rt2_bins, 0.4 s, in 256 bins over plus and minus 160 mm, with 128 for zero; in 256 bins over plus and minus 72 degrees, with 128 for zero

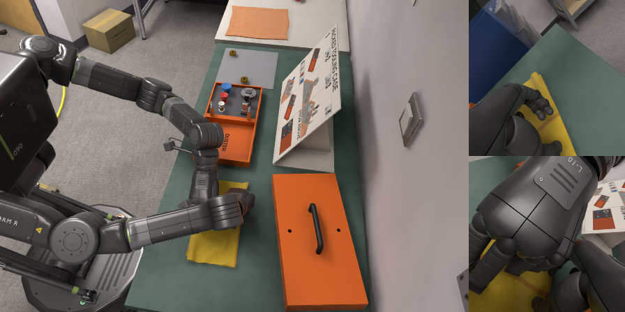R 654 -30 16, 10 0 -99, 1 100 0, 40, tips 15 20 124, 24 74 126, 6 74 125, -10 40 66, -22 39 60. L 562 -29 16, 9 -1 -100, -1 100 -1, 39, tips 15 -20 124, 24 -74 125, 6 -74 125, -10 -40 66, -21 -39 60. Base. Camera 734 -515 862, -11 63 -77, 98 17 0

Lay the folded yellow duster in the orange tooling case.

0 128 128 127 128 128 128 165 128 132 128 128 125 128 128 126 128 128 128 128 128 128 128 128 128 127 128 128 128 165 128 124 128 128 130 129 128 131 128 128 128 128 128 128 128 128 128 128
